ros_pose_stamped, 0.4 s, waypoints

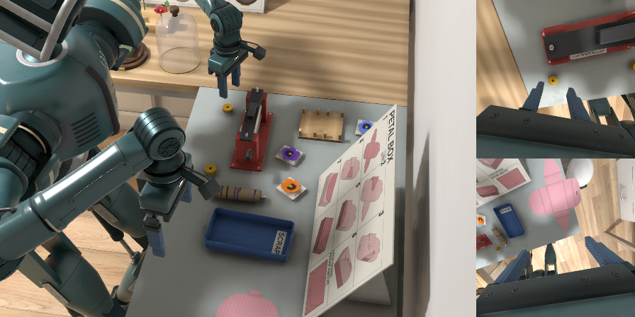R 407 -273 367, 0 0 -100, 0 -100 0, 110. L 280 374 94, 0 0 -100, -28 -96 0, 45. Base. Camera 765 -936 1305, -23 65 -73, 95 31 -3
right_pose: {position: {x: 0.4072, y: -0.2735, z: 0.3671}, orientation: {x: -1.000, y: 0.000, z: 0.000, w: 0.000}}
right_gripper: {position: 0.1100}
left_pose: {position: {x: 0.2798, y: 0.3740, z: 0.0938}, orientation: {x: 0.990, y: -0.141, z: 0.002, w: 0.002}}
left_gripper: {position: 0.0450}
base: {forward: 0.0000, left: 0.0000, turn_left: 0.000}

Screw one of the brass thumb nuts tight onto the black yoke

left_pose: {position: {x: 0.2686, y: 0.3816, z: 0.0165}, orientation: {x: 0.999, y: -0.046, z: 0.002, w: 0.002}}
base: {forward: -0.0001, left: 0.0001, turn_left: 0.000}
